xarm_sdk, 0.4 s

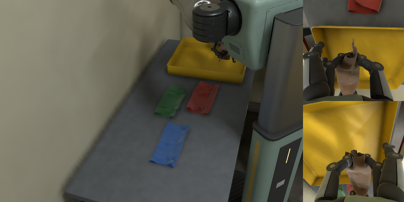R 553 -251 125, 1 1 -100, -77 -63 -1, 1, tips 0 -3 144, 23 77 145, 0 15 146, -23 87 142. L 445 -124 123, 0 0 -100, 77 63 0, 0, tips 0 7 142, 23 -78 145, 0 -10 143, -23 -78 145. Base. Camera -742 836 998, 72 -32 -61, -46 -89 -7
right.set_servo_cartesian([552.8, -251.5, 124.9, -179.3, 0.2, -50.6])
right.set_gripper_position(4)
right.move_thumb(0.0, -3.4, 144.4)
right.move_index(23.0, 77.5, 145.5)
right.move_middle(0.0, 14.8, 145.9)
right.move_ring(-23.0, 86.6, 141.6)
left.set_servo_cartesian([445.3, -123.6, 123.5, 179.9, 0.1, 129.3])
left.set_gripper_position(0)
left.move_thumb(0.0, 7.0, 142.2)
left.move_index(23.0, -77.8, 145.0)
left.move_middle(0.0, -9.9, 142.8)
left.move_ring(-23.0, -77.6, 145.0)
base.move(0.0, 0.0, 0.0)

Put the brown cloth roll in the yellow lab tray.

right.set_servo_cartesian([566.0, -271.5, 95.6, -179.4, -0.4, -47.9])
right.set_gripper_position(0)
right.move_thumb(0.0, 25.1, 124.0)
right.move_index(23.0, 77.4, 145.6)
right.move_middle(0.0, -28.4, 116.6)
right.move_ring(-23.0, 88.6, 140.0)
left.set_servo_cartesian([451.2, -145.9, 95.5, 179.6, 0.2, 132.1])
left.move_thumb(0.0, -16.3, 127.8)
left.move_index(23.0, -77.9, 144.9)
left.move_middle(0.0, 23.4, 121.7)
left.move_ring(-23.0, -78.1, 145.1)
base.move(-0.1, 0.1, 0.0)
